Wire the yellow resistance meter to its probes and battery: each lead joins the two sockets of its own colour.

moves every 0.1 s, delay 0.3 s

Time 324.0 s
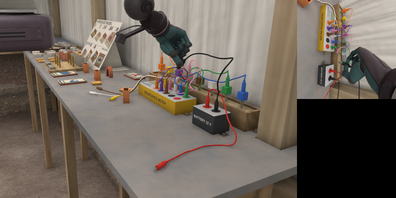C518 R527549462562579496510496599000t519536606i519556607m507545562r490543556l478542551e473429402

R493510531504465487500
R496513531505465487500
R497516532506464488500
R498520532507464489500
R498524531507464490500t502517490i503484488
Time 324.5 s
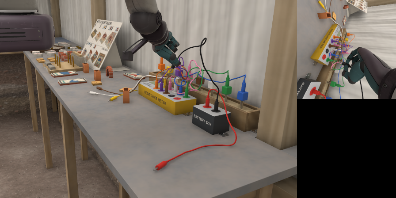C518 R524552478568563536457495590000t519536606i519556608m507545562r490543556l478542551e478444392

R499532528508466491500t502513493i503487491r500501499l500500499
R499539525509471492500t501508496i501491494m500500499
R499542516509480493500i501492495
R498539508507490495500i502492495
R498527502t501508496m500500501
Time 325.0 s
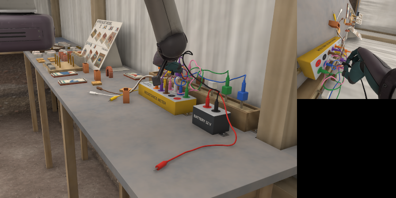C518 R523564492550548572420495560000t519535606i519556607m507545562r490543555l477542550e492459404

hold
hold
hold
hold
hold
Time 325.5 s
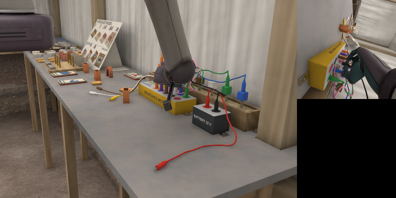C518 R523572493548543577416495555000t519535606i519556608m507545562r490543555l477542550e496471406

R499500499505500495500e497512487
R499502499508500491500
R499503499508500491500
R499504499
R499506500
R498509500
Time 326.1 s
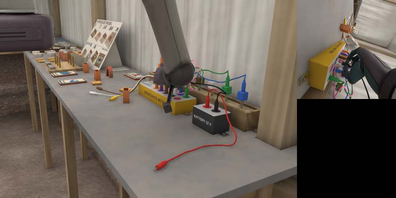C518 R523573493550535579416497555000t519535606i519556608m507545563r490543555l477542550e495476402

R499508500
R499504500
hold
Rt501510495i501489493r500500501l501500501
Rt502512494i502488492
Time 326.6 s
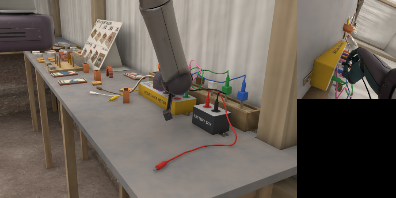C518 R523575493551533580416498554000t519535606i519556608m507545563r490543555l477542550e496480402

Rt502514492i502486490
Rt503516491i503484489
Rt503518490i504483488
R499503500t504521487i505481485
R500507499t503523486i505479484
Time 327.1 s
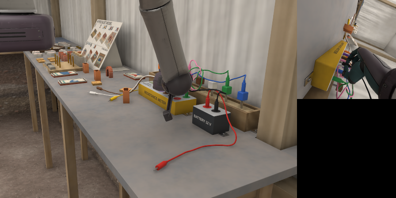C518 R523575493551533580416498554000t518536606i519556607m507545563r490543556l478542551e496480402

R500511499
R500514498
R501514498
R501514497
R501514497
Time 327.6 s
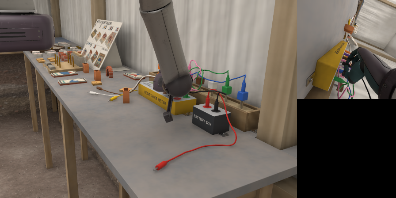C518 R523577493551532580416497554000t517537606i519557608m507545563r490543556l478542551e496482402

hold
R501506498
R499500500
R498498501
hold
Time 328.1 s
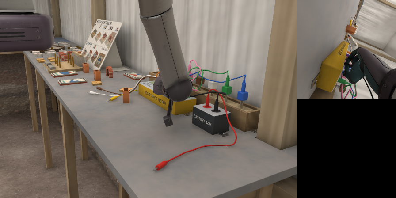C518 R523579493551532580416497554000t515537605i518557608m507545563r490543556l478542551e496483403

hold
Rt504522485i505478484
hold
hold
Rt503516490i504483489
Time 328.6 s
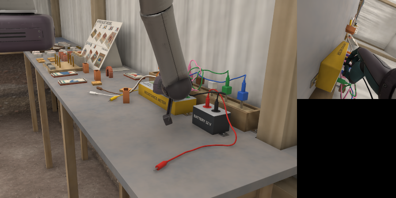C518 R523579493551533580416498555000t517537606i519557608m507545563r490543556l478542551e496482403

R497498498t501505497i501495497
R493493491499500501500t500499500i500501500
R488484483496500502500t500497501i500503500e493476489
R484467475489501504500t500495501i499506500e487445489
R483453470481504504500t500493502i499507500m500499505r500500503l500500503
R487452468476510499500t500496500m500499506r500498506l501498505
R490459466474516492500t501498499m500500506r500497507l501497506
R493470464472517487500m500500506r500498505l500499503
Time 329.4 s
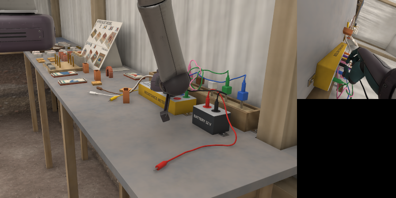C518 R519570486551542575417501556007t517531607i518563608m507545564r490543557l478542552e493467399

R495477461469516486500m500500505r500500502l500500502
R495484460467511489500m500499504r500500502l500500502
R496489461466507493500
R496492463466503497500
R498494465468502500500r500500501
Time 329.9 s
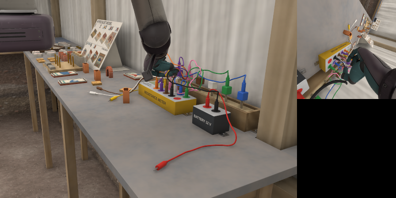C518 R518558471570556545432533565010t518530606i517565608m507544573r490541564l478540557e478439397

R499494466470502503500l501499501
R500495467472502505500
R500495468474503506500
R501496468476503508500
R500497467476503509500
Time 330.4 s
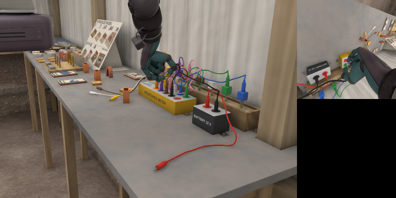C518 R517557455573567513435561546010t518530606i517565608m507543574r490541566l479539559e471420426

R500499466476503511500
R499500463476504513500e498524576
R499500460476506516500e503536576
R500500453477510520500e511551574
R500500449479513524500e521562560
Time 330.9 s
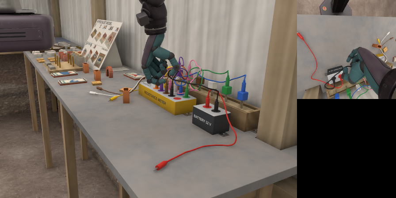C518 R517556441564575487429565526010t518529606i517565608m507543574r490541566l479539560e467421459

R501503446484517528500e535571537
R500508446490520531500e547574508
R500517449498522531500e556570477
R499526453505523529500
R499536458511524525500
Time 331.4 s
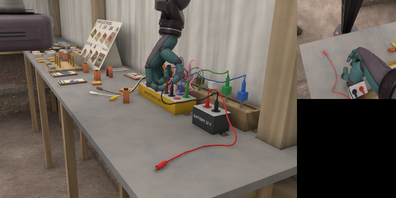C518 R516557418529584454413543525010t518529606i517565608m507543574r490541566l479539560e477445480

R498545462514525522500
R498555468510521518500
R498560473504515515500
R498556480498508511500
R497545487495504507500
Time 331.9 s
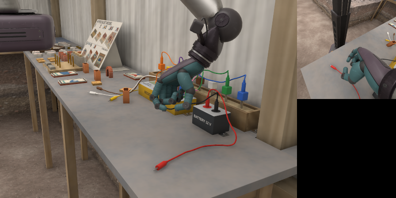C518 R514570402485591461416509554010t518529606i517565608m507543574r490541566l479539560e499472455

R498528493
hold
R499504499499500500500
R499500500
hold
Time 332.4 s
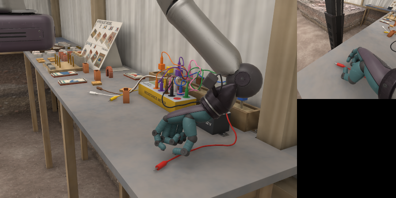C518 R513589396469587462422500563010t518529606i517565608m507543574r490541566l479539560e502492445

hold
R494504495
R488510491
R486515489
R489517491
R494513495
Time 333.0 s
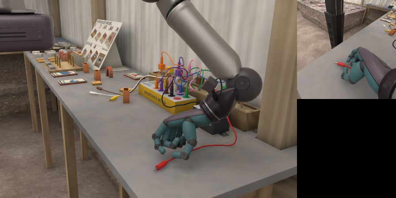C518 R512591395469587461422500563010t518529606i517565608m507543574r490541566l479539560e502493444

R497507498
hold
hold
Rt500505500i501495500
hold
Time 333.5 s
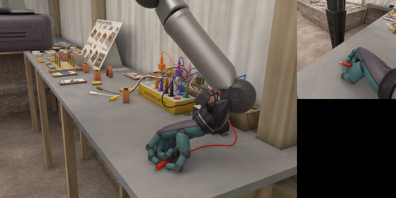C518 R509596392468587461422500563010t518529606i518565608m507543574r490541566l479539560e502496443

hold
Ri500495500
hold
Rt499497501i500496501
Rt500506497i501494497m500500499r500500499l500501499
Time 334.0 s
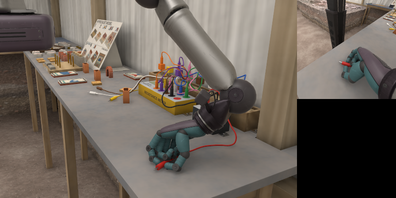C518 R509596392469587461422500563003t518534606i519560607m507543574r490541566l479539560e502496443

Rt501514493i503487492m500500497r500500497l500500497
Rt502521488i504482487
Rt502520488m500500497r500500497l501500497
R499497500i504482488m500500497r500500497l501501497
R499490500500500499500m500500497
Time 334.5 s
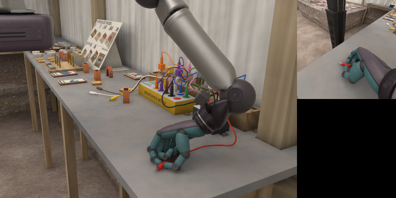C518 R509596392469587461422500563000t518535605i519556607m507543572r490541564l479539558e502496443

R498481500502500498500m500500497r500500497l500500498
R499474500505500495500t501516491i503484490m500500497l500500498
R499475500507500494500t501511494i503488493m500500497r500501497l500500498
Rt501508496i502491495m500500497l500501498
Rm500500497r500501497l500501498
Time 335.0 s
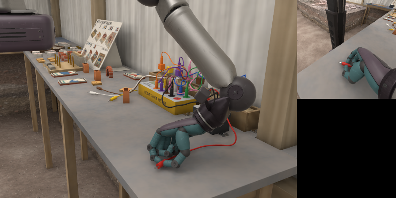C518 R509592392470587462422500563000t518536606i519557608m507543567r490540560l479540554e502491444

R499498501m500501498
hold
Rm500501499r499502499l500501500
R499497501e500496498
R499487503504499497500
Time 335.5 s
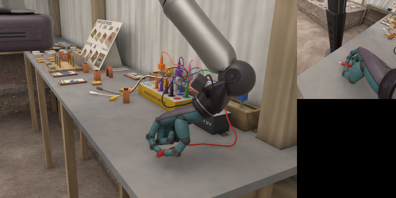C518 R510587392474591467422500563000t518536606i520557608m507544563r490542556l478541551e502486444

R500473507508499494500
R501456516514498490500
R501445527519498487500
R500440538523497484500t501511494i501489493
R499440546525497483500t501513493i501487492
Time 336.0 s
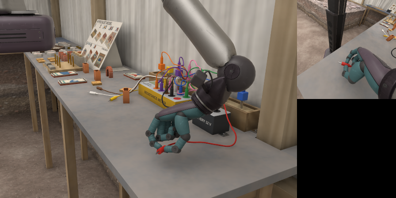C518 R510581395479594474421500562000t518535606i520557608m507545562r490543556l478542551e501477444

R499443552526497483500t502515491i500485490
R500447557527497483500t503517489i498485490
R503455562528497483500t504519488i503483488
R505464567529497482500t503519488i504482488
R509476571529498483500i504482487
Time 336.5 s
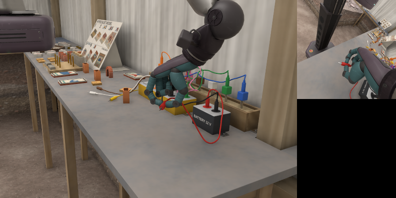C518 R511557414503600507419498558000t518536606i519556607m507545562r490543556l478542551e492447446

R512486573529498483500
R514494574529498484500
R515499574529498484500
R516505573529498484500
R516512572529498485500
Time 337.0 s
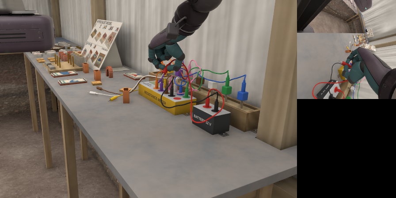C518 R516547445524585546416495553000t519536606i519556607m507545562r490543556l478542551e485435444

R518524568528499486500
R519535562526499487500
R516549549523500489500
R512557535519500491500
R506556519513500493500
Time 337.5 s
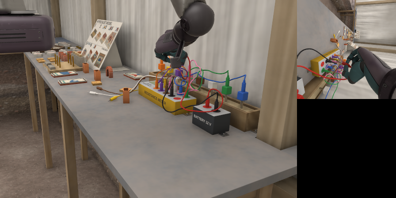C518 R523551476537554576413492548000t519536606i519556607m507545562r490543556l478542551e492446442

R502547508509501495500
R499529502t502520488i504481487
R498515500t502519489i504482488
Rt501514492i503486491m500501499l500501499
Rt500510495i502489494r500501499
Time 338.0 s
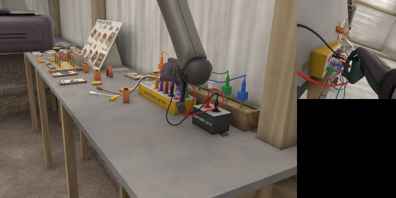C518 R527570485541535584412491547000t519536606i519556607m507545562r490543556l478542551e501470439

Ri502490495
Rt500510495m500500501
Rl501499500
hold
hold
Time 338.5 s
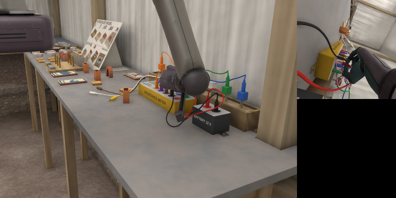C518 R527572485542534584412491547000t518536606i519556608m507546561r490544555l478543550e501471438

R499501499501500496500
R499504498502500490500r500499501l500500501
R499506498503500489500
R499506499
R499507500
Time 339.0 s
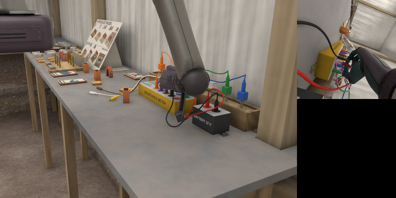C518 R527572485543532585412494547000t518536606i519556608m507545562r490544555l478542550e501472438

R499509500
R499508500
hold
Rt501511494i502488493
Rt502513493i503486492
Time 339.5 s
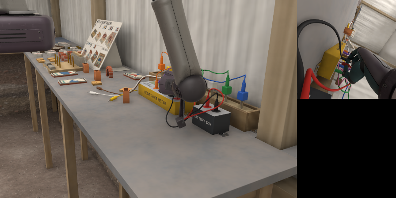C518 R527575485545527585412499547000t517536606i519556608m507545562r490543556l478542551e502475437

Rt502516491i502484489
Rt503518490i502482488
R499501499t504520487i505480486
R499502499t504523485i505478483
R500506499t504523484
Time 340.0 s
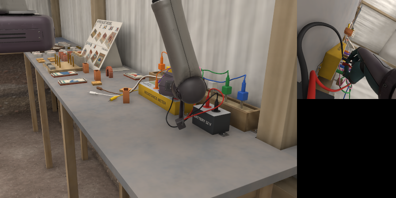C518 R527576485545527585412499547000t517536606i519556608m507545562r490543556l478542551e502475437

R500511498i505477483
R501514498e501512495
R501514497
R501515497499500500500
R502516497
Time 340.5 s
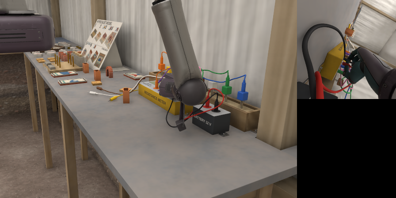C518 R527577485545527585412499547000t516537606i518556609m507545562r490543556l478542551e502477437

R502512497
R501510498
R499504499
R498500500
R498499500
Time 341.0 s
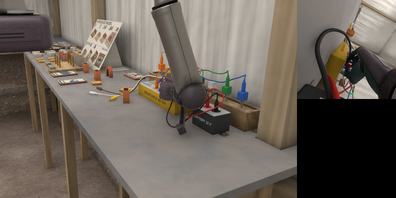C518 R527579485544527586411498546000t513538605i518557609m507545562r490543556l478542551e502480436

R498500500
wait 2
R498501499t506522485
R497500497t505514491i503485489m500499504r500499502l501499502
R493494490498500501500t503501499i500499496m500499506r500498506l501497504
R488485481495500502500t503493501i499508499m499499508l500499505
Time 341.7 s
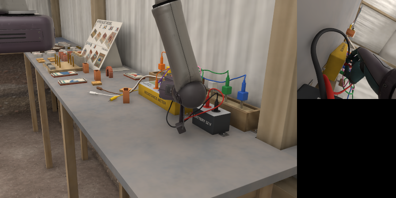C518 R527579485545527585412499547000t515537606i519557609m507545562r490543556l478542551e502478436

R482468477488503506500t502492502i499509499m499500506r500499507l500499504
R478455480481506510500t501493501m500501504r500499505
R475454495477513514500t500497499i499502500m500500502r500499503l501500502
R471462508476519516500t500500499m500500502
R468471518478525518500i500499500r500500501l500500502
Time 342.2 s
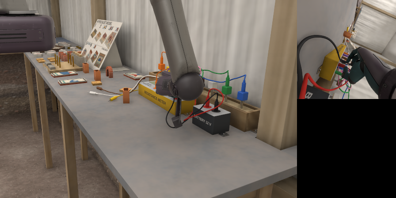C518 R523571479545539580413499549010t518529607i518565608m506544572r490540565l478539557e499465437

R466477523480528518500m500500501
R464482526482529520500m500499501
R463485527484529521500l501500501
R461487529485529523500
R460489531487528524500
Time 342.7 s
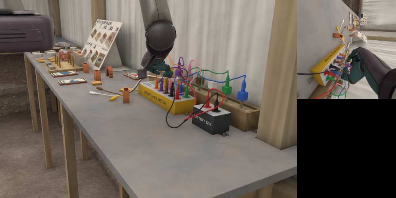C518 R511560484552572546434500575010t518529606i518565608m506544574r490540566l478539559e484436451

R457492534489527526500
R454494536490527527500
R452497538492527528500
R450499540494526529500
R449501540497526530500
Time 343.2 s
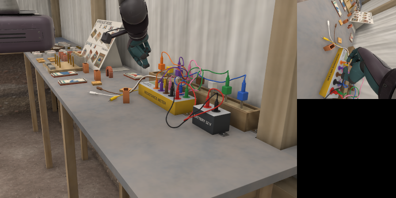C518 R493557496534593512469499595009t518529606i518565608m506543574r490540566l479539560e468422461

R448505541499525530500
R447513541501525530500
R446523542503524529500
R448536539505522527500
R453547536506519524500
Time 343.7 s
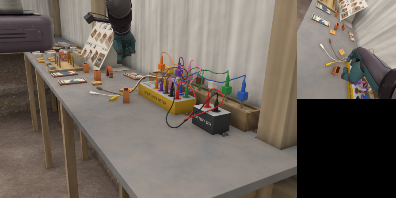C518 R468560514491600501510500600009t518529606i518565608m506543574r490540566l479539560e464422467

R461558528506518521500
R470563520507517518500
R478558512506515515500
R486547506505512511500
R492529503504508506500
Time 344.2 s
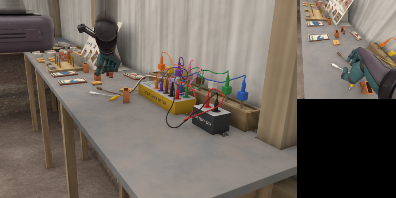C518 R451578527463592513534500594009t518529606i518565608m506543574r490540566l479539560e475446483

R496514500502504503500
hold
hold
hold
hold
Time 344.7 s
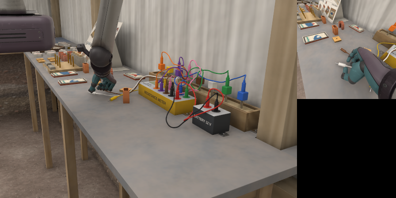C518 R447591529455587522545500590009t518529606i518565608m506543574r490540566l479539560e481463487

hold
R501499498
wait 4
R494504503500497500500
R490509507501493500500
R489514508501493500500
